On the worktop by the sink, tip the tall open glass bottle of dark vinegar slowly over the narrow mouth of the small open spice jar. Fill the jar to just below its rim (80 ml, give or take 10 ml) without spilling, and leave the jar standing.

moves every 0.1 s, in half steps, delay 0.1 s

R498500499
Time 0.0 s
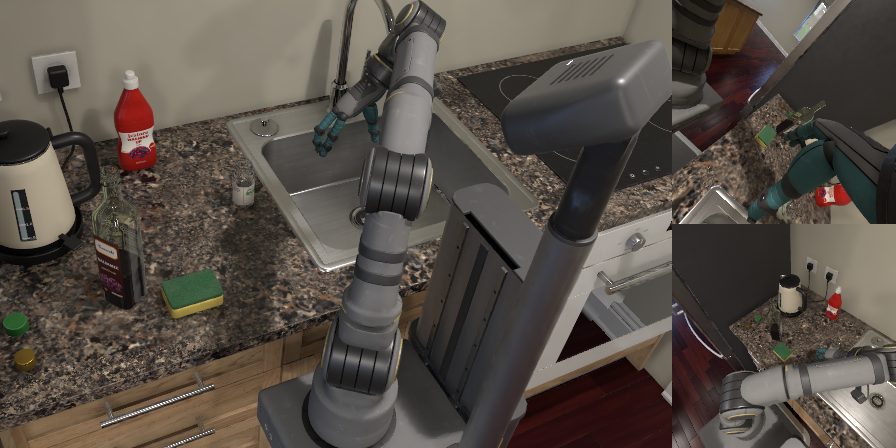C543 R524687502500600500411500454081t513490603i518589604m503590605e535656441

R484506496496504499500
R462516489490508500500
R434530481481516498500
R412542476473522498500
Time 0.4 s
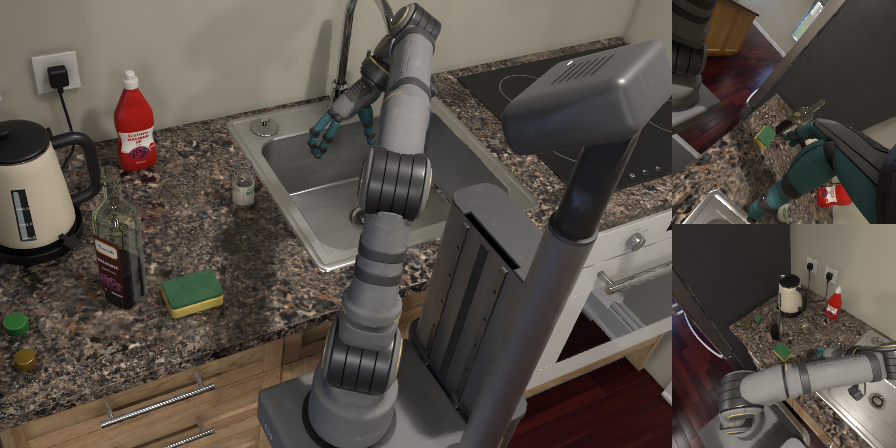C543 R521689501500600497410499456081t513490603i518589604m503590605e534656440

R395552474467526498500
R385556475463528499500
R379558478461528499500
R381558484459528500500
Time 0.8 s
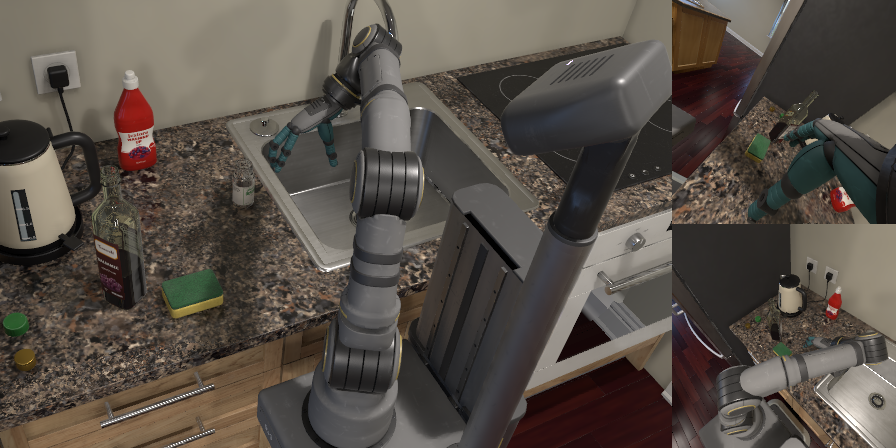C543 R504697497499598478405493471081t513490603i518589604m503590605e532655439

R382556490457528500500
R386554495457526500500
R390552498457526500500
R395550501457524502500
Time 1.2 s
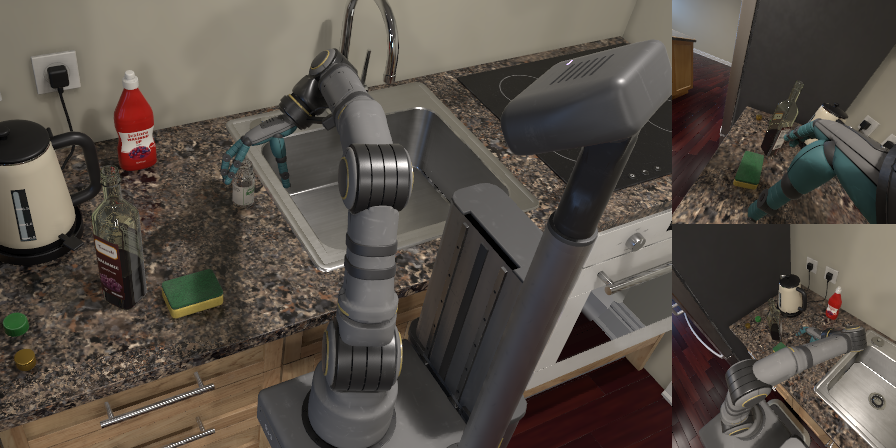C543 R485706495494589456402488488081t513490603i518589604m503590605e529657444

R402548503457524502500
R407544506456524505500
R415540506456524505500
R421536507456524507500e488536550
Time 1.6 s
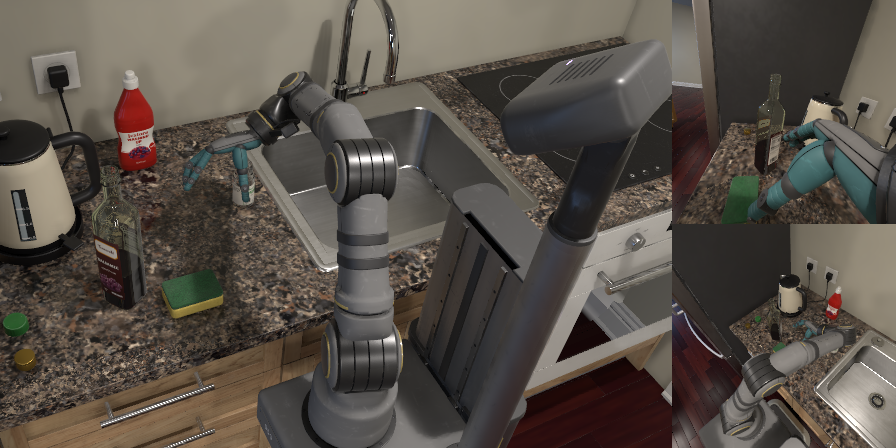C543 R469713495486576436401485504081t513490603i518589604m503590605e525662453

R430530507456524507500
R438526507456522507500
R445522503454522507500
R451520500454520505500
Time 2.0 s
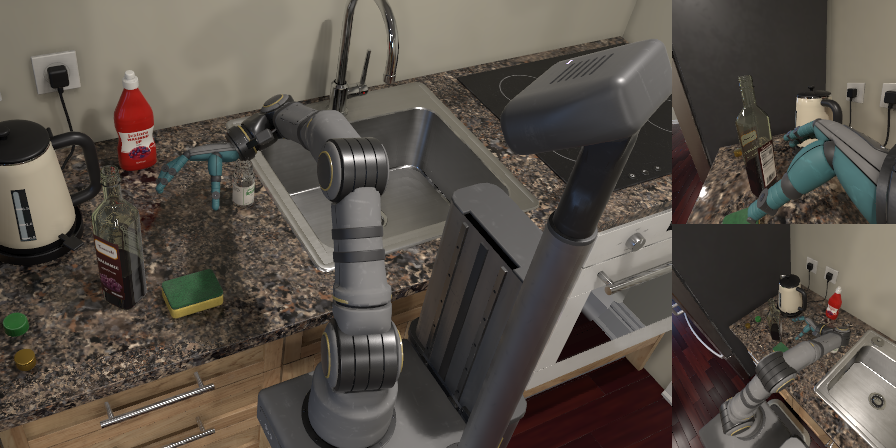C543 R458718496475557422403485521081t513490603i518589604m503590605e523668461

R455518494454520505500
R459516492454518505500
R462516487454518505500
R461514485454518505500
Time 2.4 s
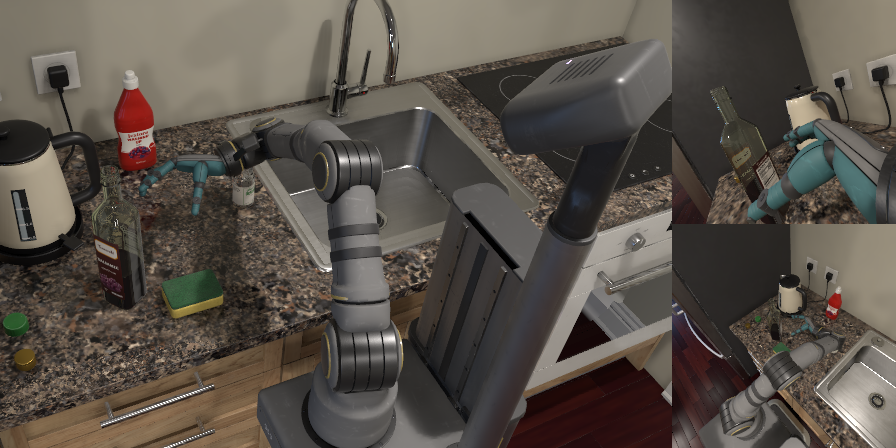C543 R450720495464533413407489534081t513490603i518589604m503590605e521673465

R463514484456516505500
R467512483460514506500
R474510486466510504500
R478508487472508503500
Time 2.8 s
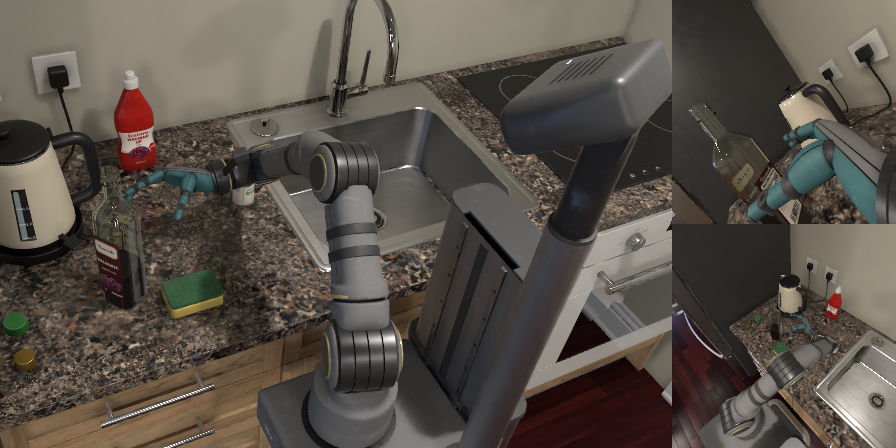C543 R444722493456510411410496544081t513490603i518589604m503590605e520675468

R485504491482506500500
R490502494490504500500
hold
hold
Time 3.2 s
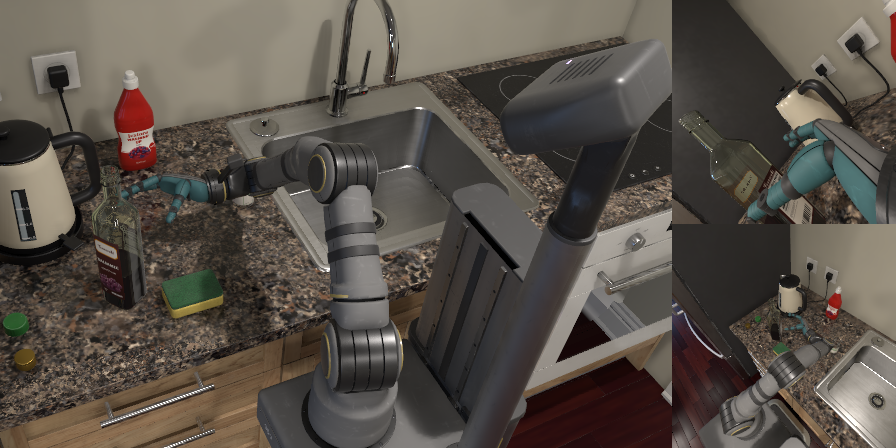C543 R442722492453500412412500547081t513490603i518589604m503590605e520677469

hold
R500500498
hold
R499500496
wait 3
R490510484
R482520469t500506502i500496501m500498500
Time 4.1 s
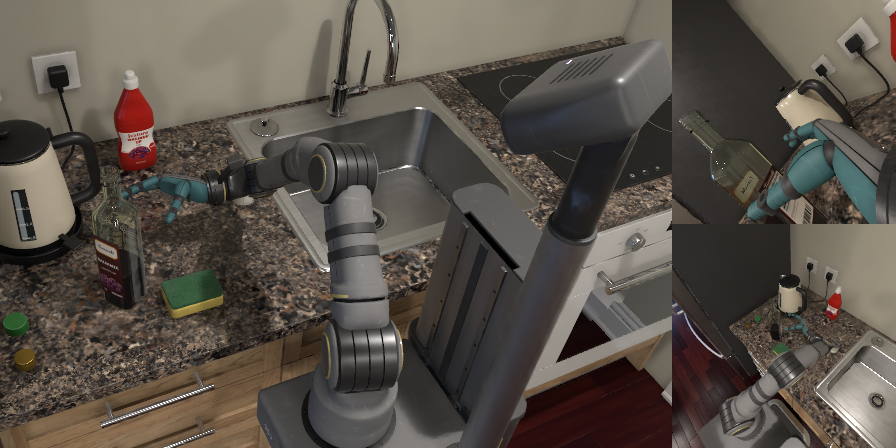C543 R442722491453500412412500547081t513490603i518589604m503590605e520676469

R474530453t500502501i500498501
R470532444t500508502i500495501m500496500
R469530440t500501500i500498500m500498500
R469526442t500505501i500496501m500498500
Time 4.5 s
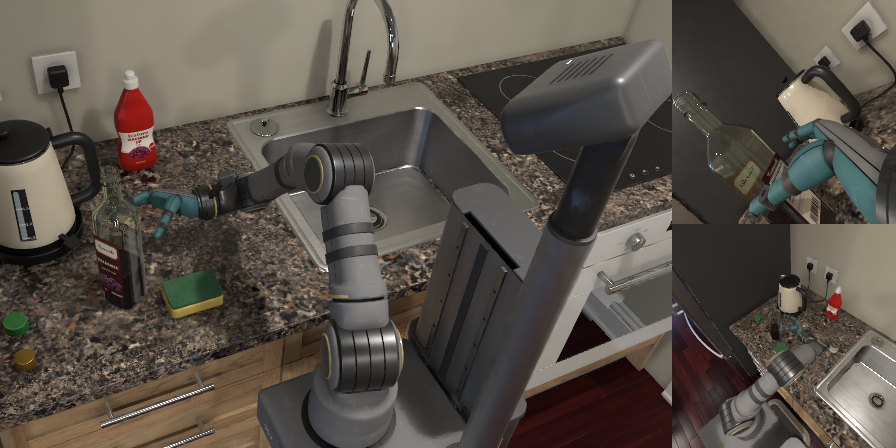C543 R438727484453500412412500547079t513494605i518585605m503587605e519677468

R474518453t500517503i500489502m500494501
R481512464t500502500i500498500m500495500
R486504477t500509501i500493500m500496500
Rt501522500i499486500m500493500
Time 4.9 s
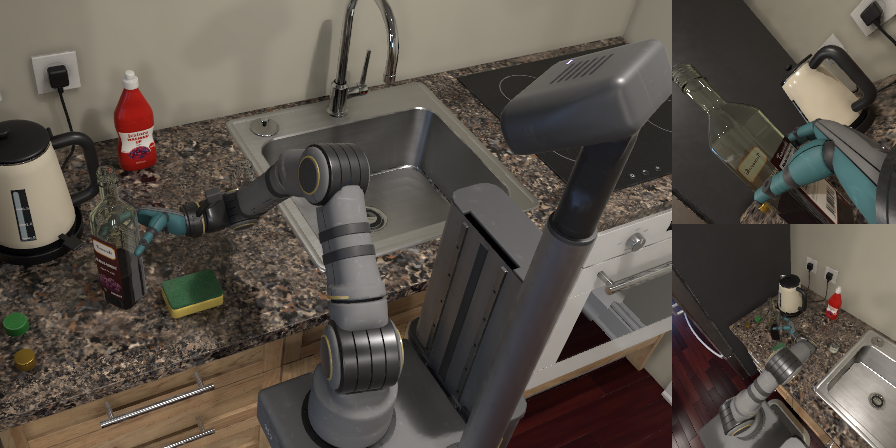C543 R434730477453500412412500547066t513501606i518578606m503582606e517676467

hold
Rt500519498i500485500m500493500
Rt500519497i500482499
Rt500521497i500481499m500494499
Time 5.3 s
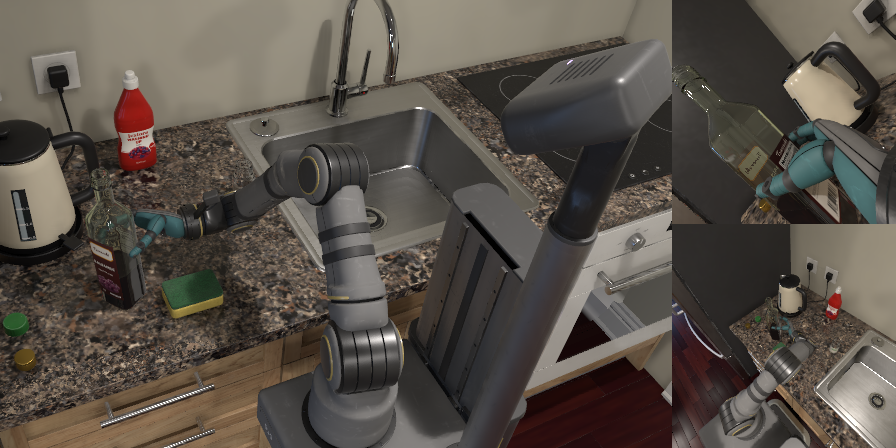C543 R433730476453500412412500547057t514507607i518576606m504577606e516676467

Rt500524496i500481498m500494499
Rt501527495i500481498m500494499
Rt501529495i499480498m500494500
Rt502531494i499478498m500492500
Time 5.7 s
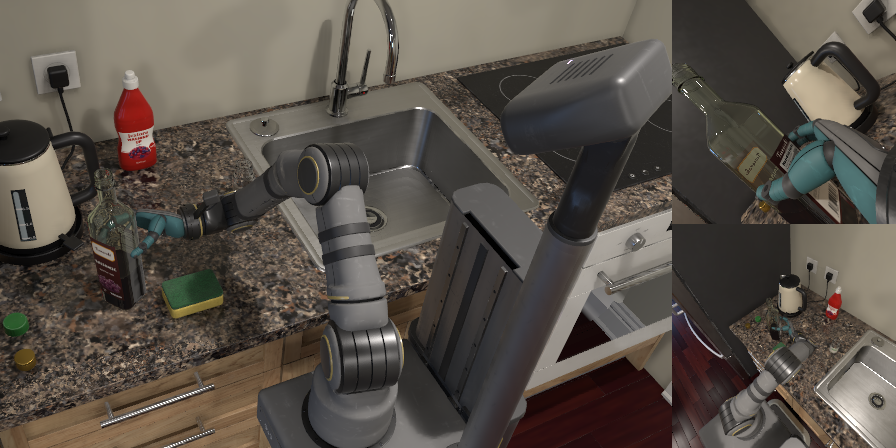C543 R433730476453500412412500547056t513506606i518574606m504575605e516676467

hold
Rt502532493i500477497m500491499
Rt502533493i500476497
Rt502534493i500475497m500490499
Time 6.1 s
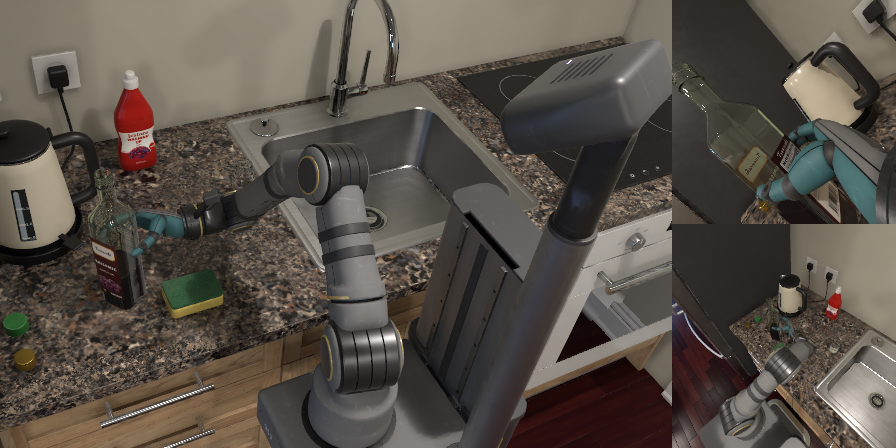C543 R433730476453500412412500547056t513507605i518574606m503575605e516676467

Rt502536492
hold
hold
R498486499
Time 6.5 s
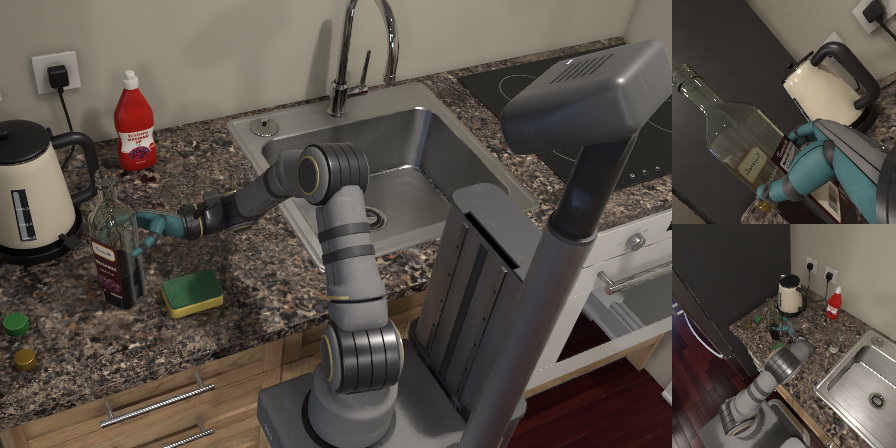C543 R433730476453500412412500547056t513507605i518574606m504575605e516676467

R500470500
R507448502500500498500
R518436506497502495500t506535492
R532432513493504487500
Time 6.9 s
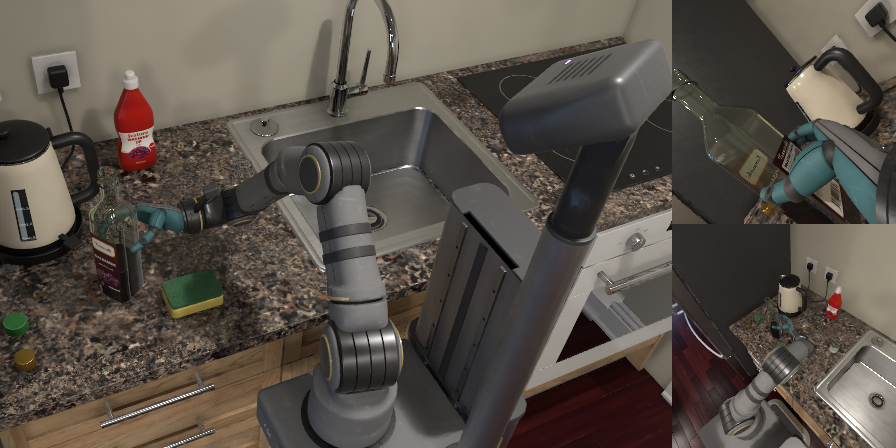C543 R434725476453500412412501547056t509507605i518574606m503576605e517674465

R542438519487508479500t509535492
R554446526482510469500
R562458528479512464500
R569470530476514461500
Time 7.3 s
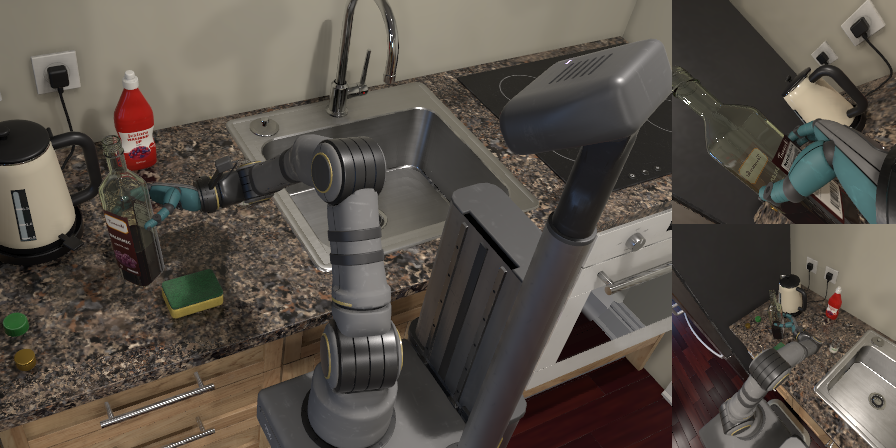C543 R441716480449500414415515551056t511507605i518574606m503576605e521666458

R570480532474514461500
R572486534474514461500
R572494534474512461500t508535492i499474496m500489498
R574498533473512463500
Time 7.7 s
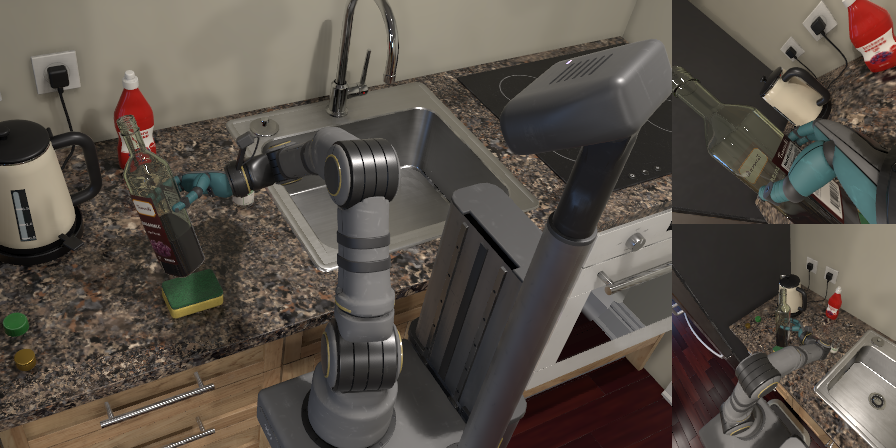C543 R452713485442500419426541553056t511507605i518574606m504576605e525660450

R574504533473512463500
R575506535471514464500
R575510535471514464500
R575514535471512464500
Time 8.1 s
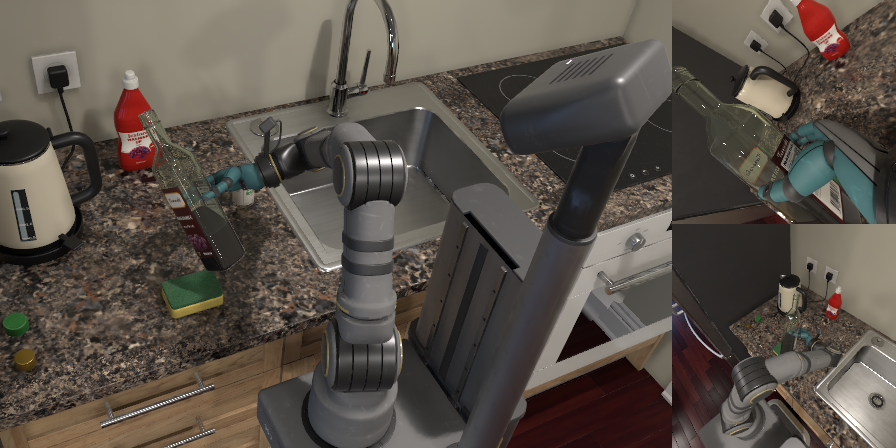C543 R465713491436500423440563550056t512507605i518575606m503576605e527659448

R576518535469512464500
R576520535469512464500t508535492e517510520
R576522535469514464500
R576524535469514466500
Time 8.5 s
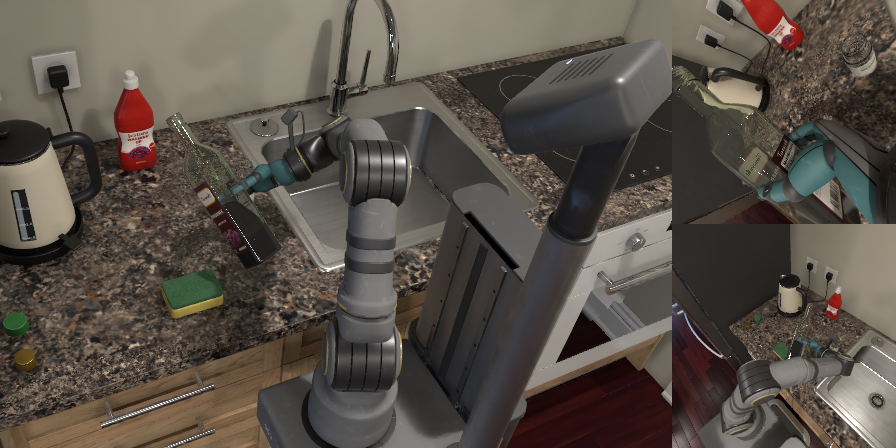C543 R477717497430499428458581540056t512508605i518575606m504576605e529660449

R574526533470512468500
R570528532471510472500
R563528530471510474500
R558528527474510478500
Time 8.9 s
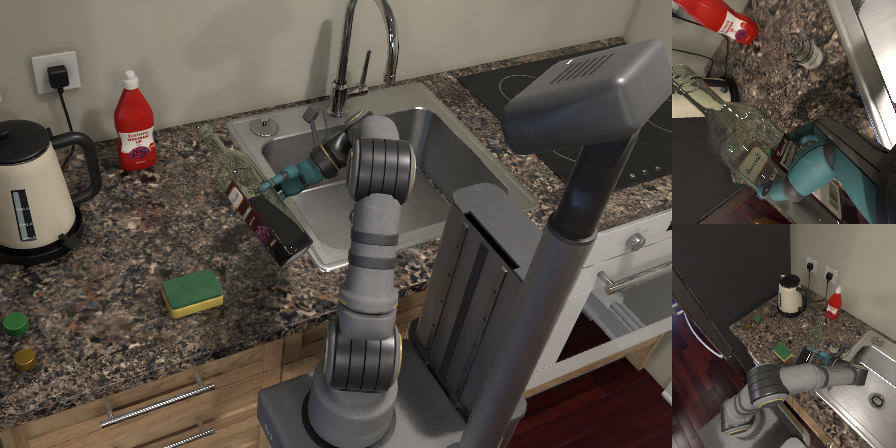C543 R490721503425500433475593527056t513508605i518575606m504576605e532662454

R553526524476508479500
R546524522481506482500
R542522519484506485500
R534520514487506489500
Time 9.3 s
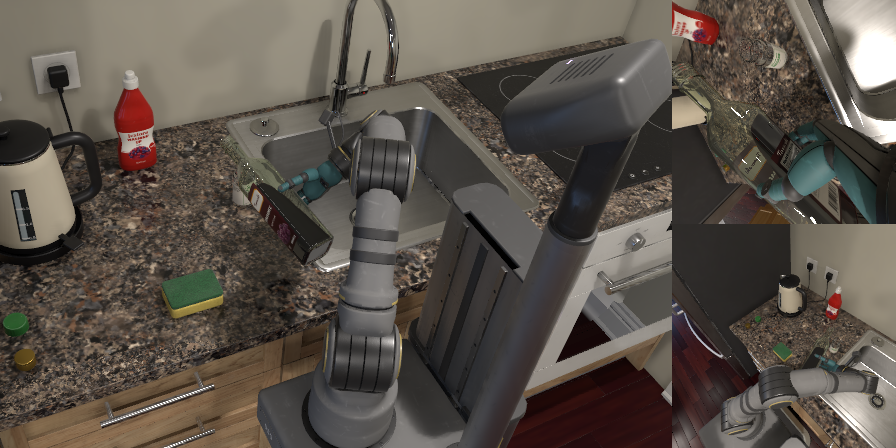C543 R499726508422500437487598516056t514508605i518575605m504576605e533666460

R530518511487504491500
R520512507
R514508505493502496500
R507504502497502497500
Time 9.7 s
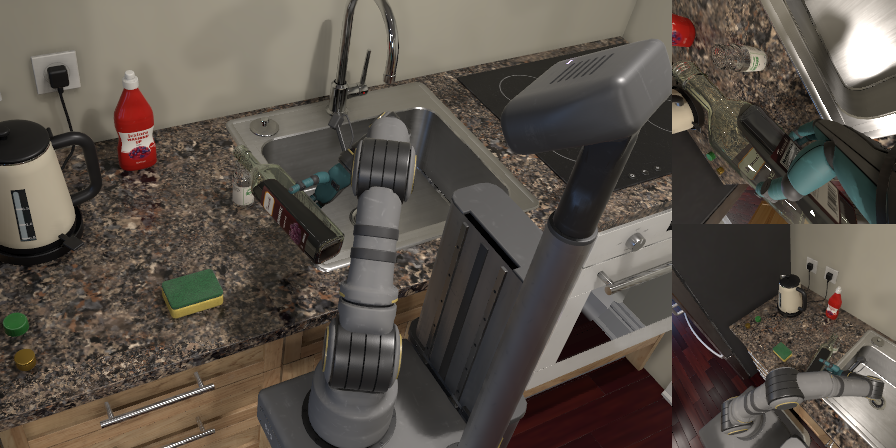C543 R504729510421500439492599510056t516508605i518576605m504576605e534669463

Rt503534493
Rt500539488i499468494m500482498
hold
hold
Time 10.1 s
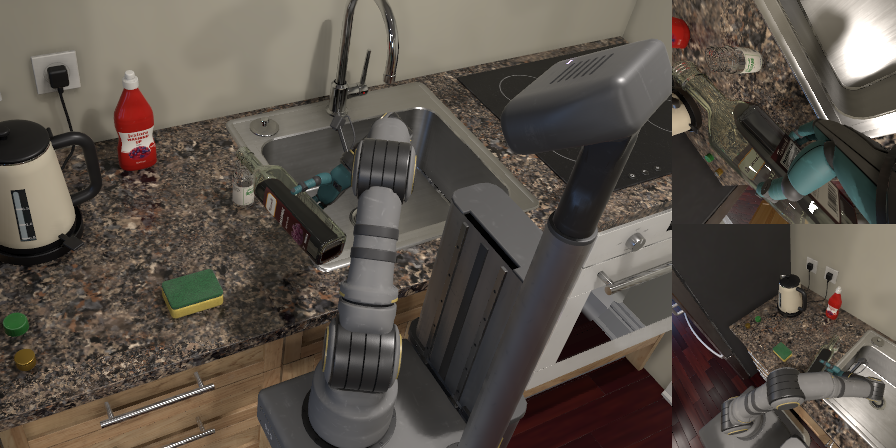C543 R504730510420500439493599509055t514508605i518575605m504576605e534670464

hold
hold
hold
hold
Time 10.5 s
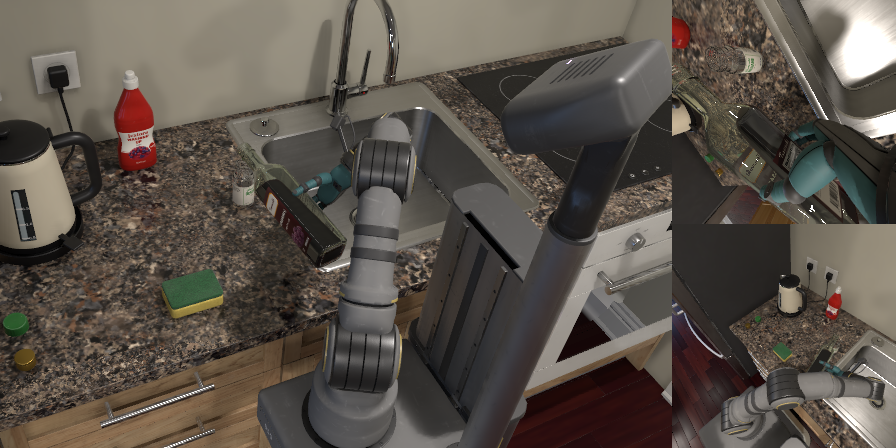C543 R504730510420500439493599509055t510508605i518575605m504576605e534670464

Rm500481497
hold
Rt506538489
hold
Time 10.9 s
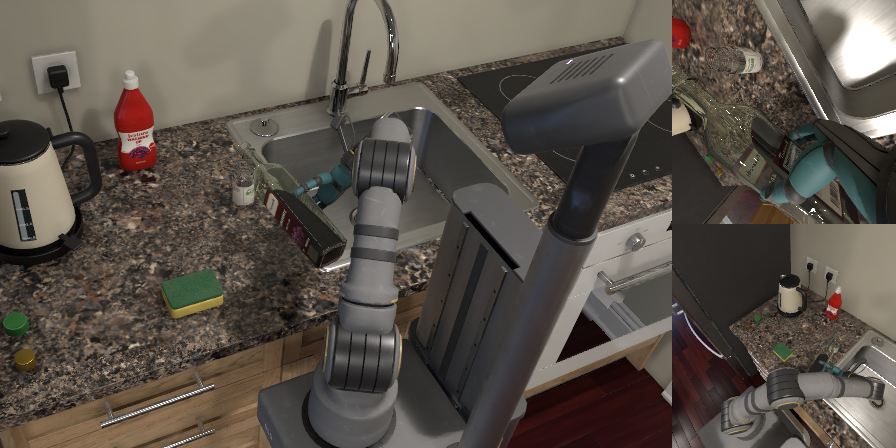C543 R504730510420500439493599509055t509508604i518575605m504576605e534670464

Rt506537490i499470495
hold
hold
hold
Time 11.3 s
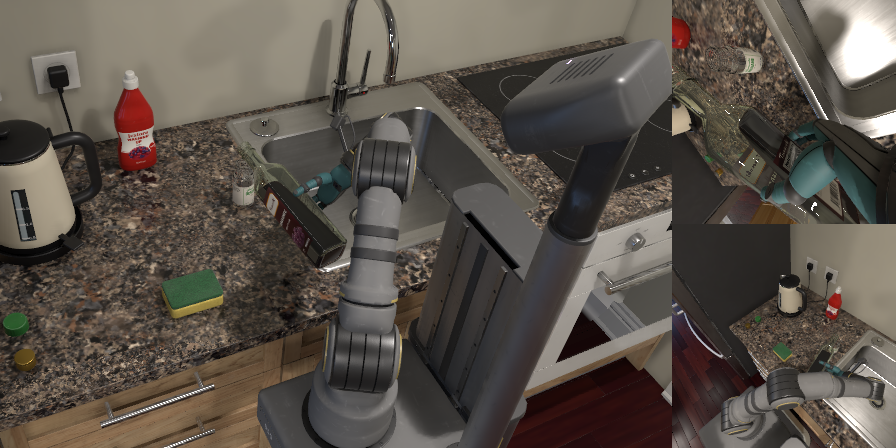C543 R504730510420500439493599509055t509508604i518575605m504576605e534670464

R500496498498500499500
R500496500495500497500
R502498501493500496500
R503500503492500494500
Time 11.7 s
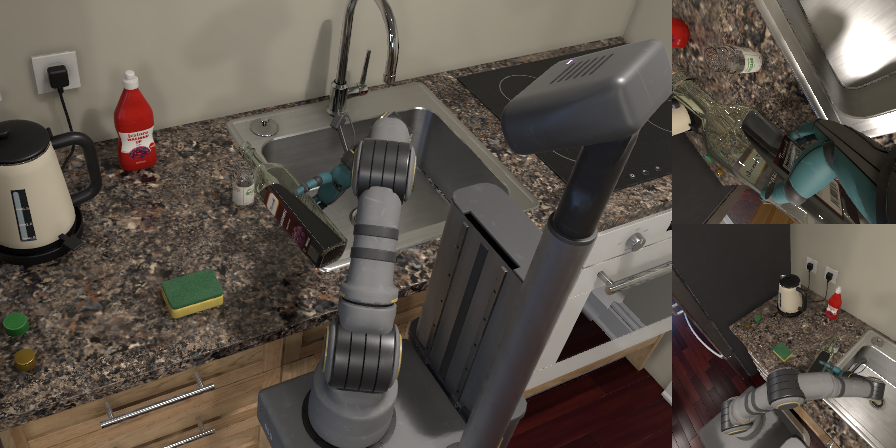C543 R504730510420500439494599508055t509508604i519575605m504576605e534670464

R503502503492500494500
R503504503492500494500
R503504503492500494500
R503504503493500496500
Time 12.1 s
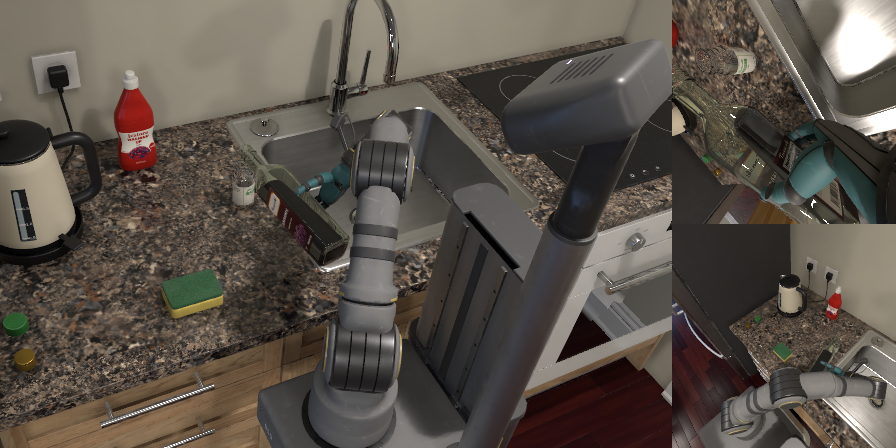C543 R505731511420500439497600504055t509508604i519575605m504576605e534672465

R503502503495500495500
R502500501495500497500
R500498500495500497500
R500496500
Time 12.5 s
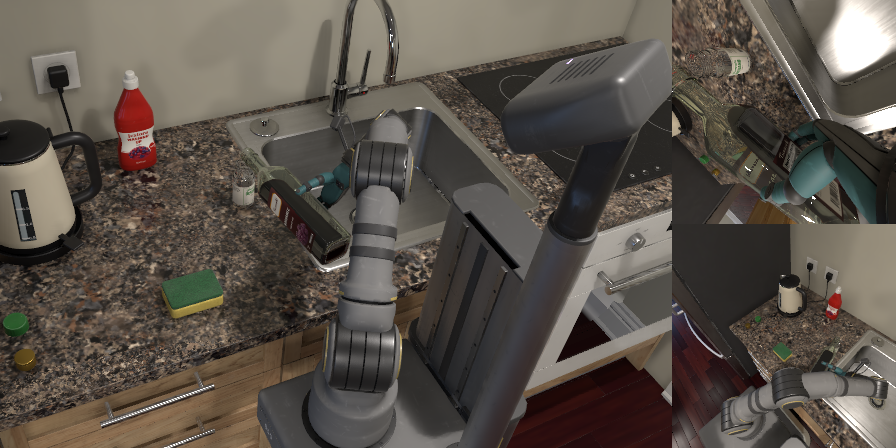C543 R506731512420500439499600501055t510508604i519575605m504576605e534673467

hold
R500496500500500498500
R500496498
hold
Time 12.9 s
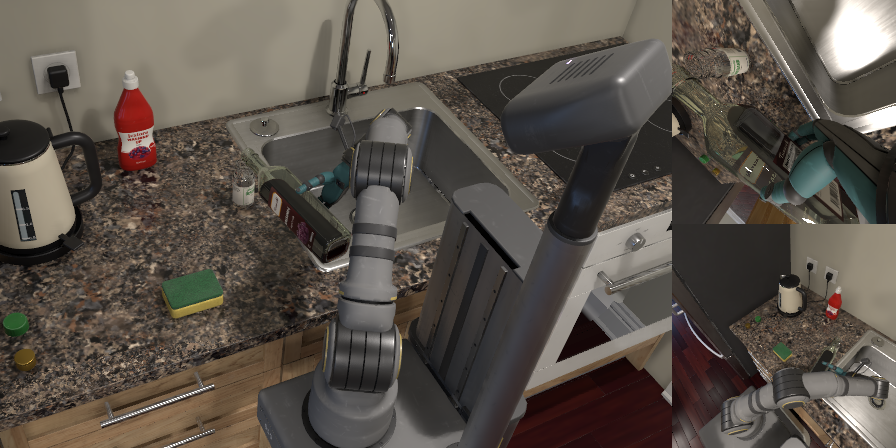C543 R506731512420500439500600500055t510508604i519575605m504576605e534674467

hold
hold
hold
hold
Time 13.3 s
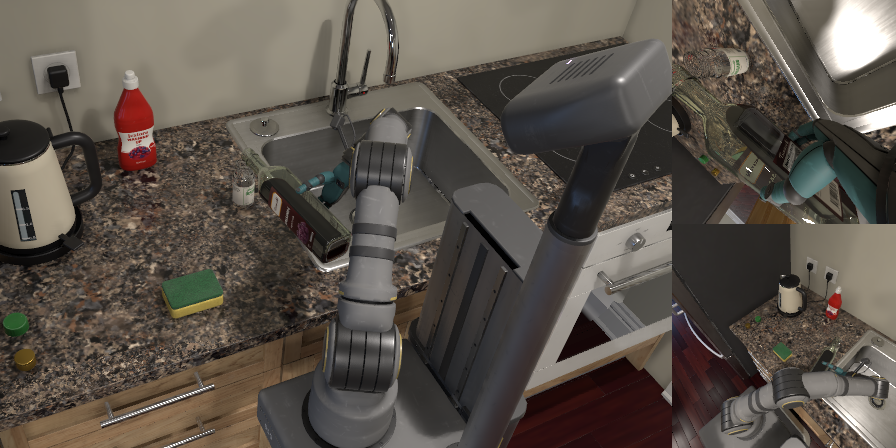C543 R506731512420500439500600500055t510508604i519575605m504576605e534673467

hold
hold
hold
R497498497498500499500
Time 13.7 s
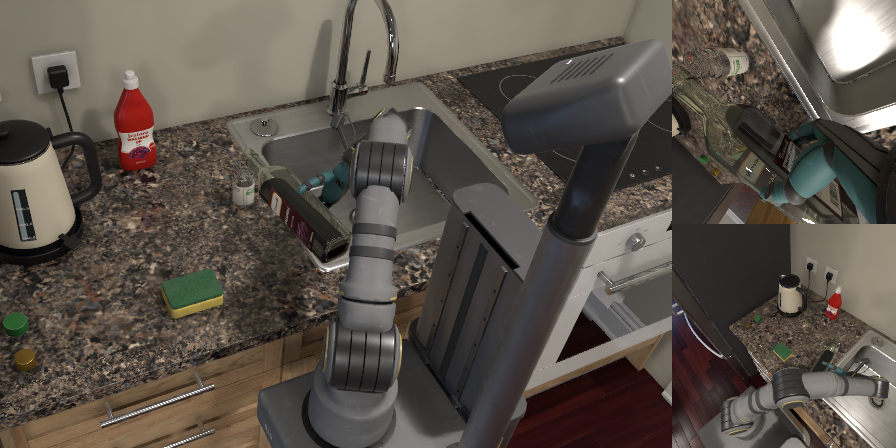C543 R506731512420500439500600500055t510508604i519575605m504576605e534673467

R497500497495500497500
R497500497495500495500
R499500496495500495500
R499496496495500497500
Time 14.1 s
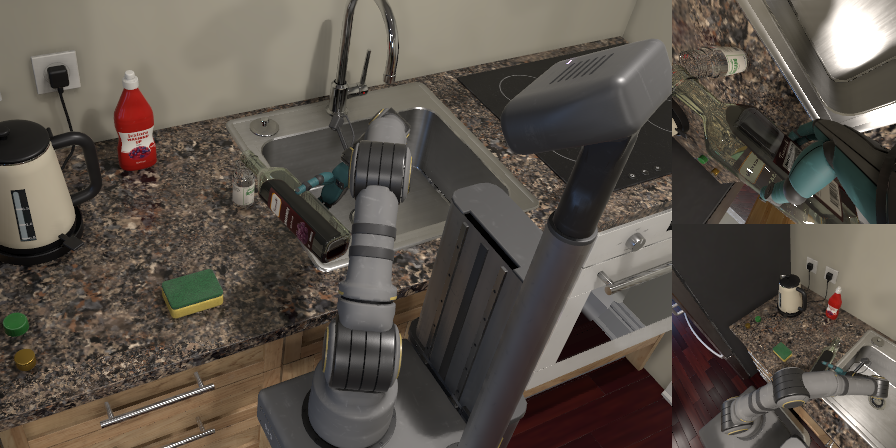C543 R506731512420500439502600498055t510508604i519575605m504576605e533674467

R500494498495500497500
R500490498
R500490498497500497500
hold
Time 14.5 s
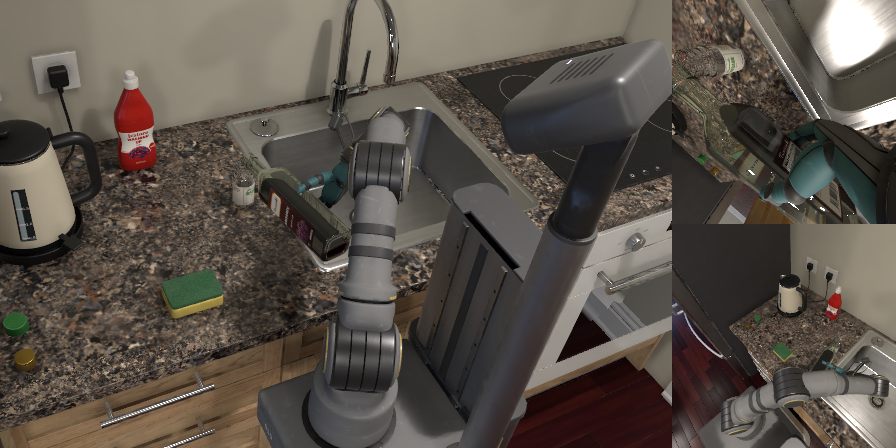C543 R506731512420500439503600495055t510508604i518575605m504576605e533674468

R498494499
hold
hold
hold
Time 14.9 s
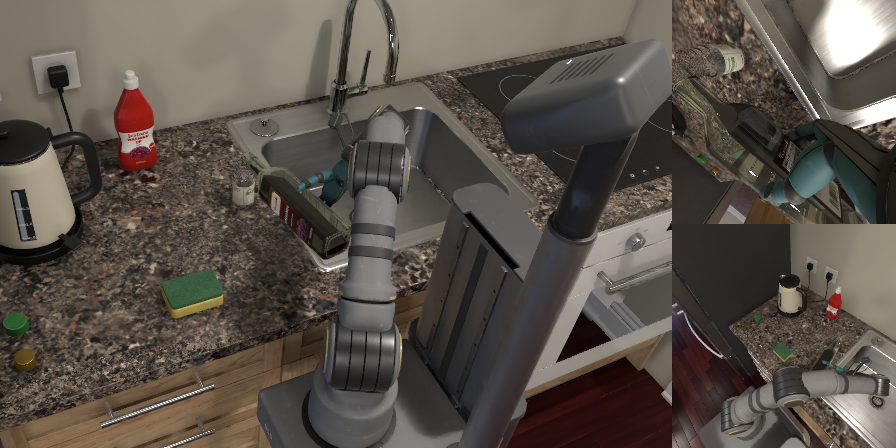C543 R506730512420500439504600495055t511507604i518575605m504576605e533674467

hold
hold
hold
hold
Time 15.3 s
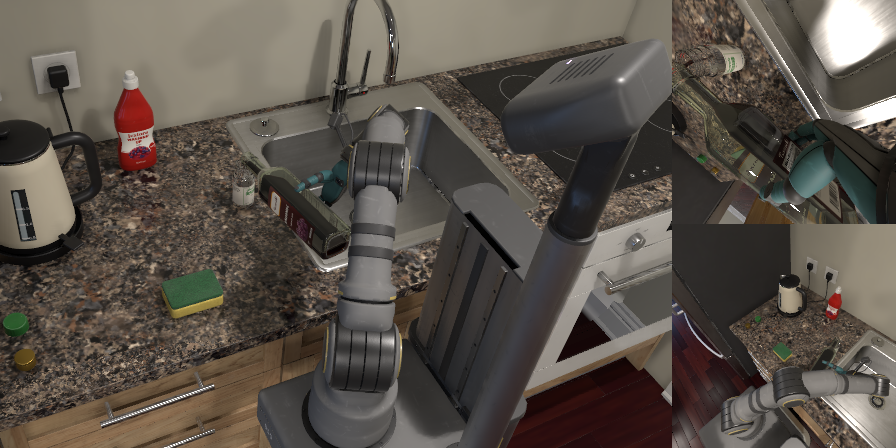C543 R506730512420500439504600495055t511507604i518575605m504576605e533674467

hold
hold
hold
hold
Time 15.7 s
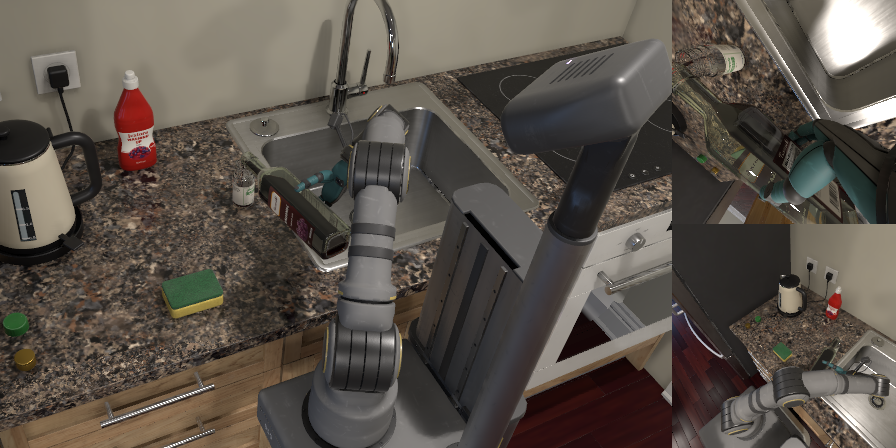C543 R506730512420500439504600495055t511507604i518575605m504576605e533674467

hold
hold
hold
hold
